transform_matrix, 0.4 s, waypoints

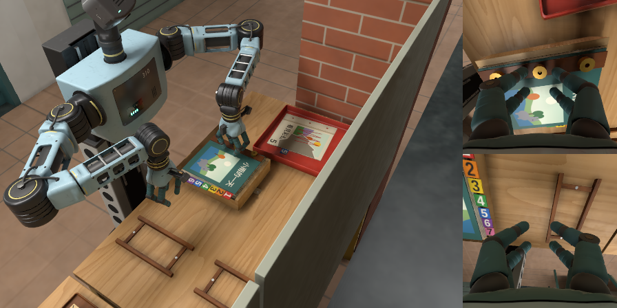R 341 -199 151, 0 0 -100, 8 -100 0, 31, tips 19 -24 131, 19 23 131, -19 24 131, -19 -23 131. L 382 109 94, 0 0 -100, 97 -23 0, 34, tips 19 25 131, 19 -25 131, -19 -25 131, -19 25 131. Base. Camera 901 -709 1048, -38 59 -71, 86 50 -5
right matrix: 0.997 0.076 0.000 0.341 0.076 -0.997 0.000 -0.199 0.000 0.000 -1.000 0.151; gripper: 0.031; thumb: 0.019 -0.024 0.131; index: 0.019 0.023 0.131; middle: -0.019 0.024 0.131; ring: -0.019 -0.023 0.131
left matrix: 0.229 0.973 -0.002 0.382 0.973 -0.229 0.003 0.109 0.002 -0.003 -1.000 0.094; gripper: 0.034; thumb: 0.019 0.025 0.131; index: 0.019 -0.025 0.131; middle: -0.019 -0.025 0.131; ring: -0.019 0.025 0.131
base: 0.000 0.000 0.000

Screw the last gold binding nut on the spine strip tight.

right matrix: 0.997 0.076 0.000 0.341 0.076 -0.997 -0.001 -0.199 0.000 0.001 -1.000 0.151; middle: -0.019 0.023 0.131
left matrix: -0.724 0.689 -0.007 0.399 0.689 0.724 -0.001 0.114 0.004 -0.005 -1.000 0.094; gripper: 0.027; thumb: 0.019 0.024 0.131; index: 0.019 -0.023 0.131; middle: -0.019 -0.024 0.131; ring: -0.019 0.024 0.131
